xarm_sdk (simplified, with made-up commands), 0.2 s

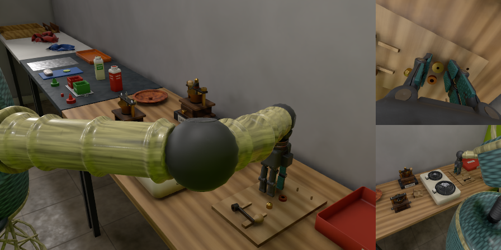R 761 -521 40, 1 0 -100, 100 7 1, 39. Base. Camera 22 -1004 667, 57 69 -44, 77 -64 -1
arm.set_servo_cartesian([761.1, -521.0, 39.6, 179.6, 0.0, 93.9])
arm.set_gripper_position(295)
base.move(0.0, 0.0, 0.0)

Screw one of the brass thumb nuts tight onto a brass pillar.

arm.set_servo_cartesian([760.9, -521.3, 34.3, 179.5, 0.0, 93.9])
base.move(0.1, 0.0, 0.0)
